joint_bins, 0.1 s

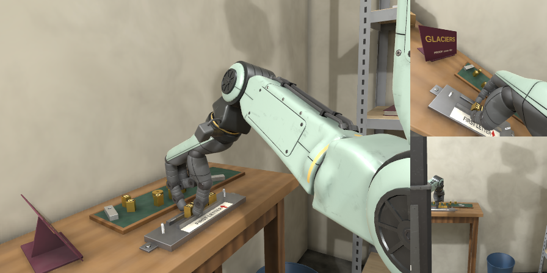R joints 51 -8 117 20 -75 -30, 414 -270 36, 4 -1 -100, 94 -34 5, 9, tips 19 37 148, 21 75 149, 8 54 76, -13 52 68. Torso joints 694. Base. Camera 153 254 285, 38 -91 -19, -93 -37 -6

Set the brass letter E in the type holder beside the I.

128 128 128 128 128 128 29 128 127 127 128 128 128 128 128 128 128 128 128 128 128 128 128
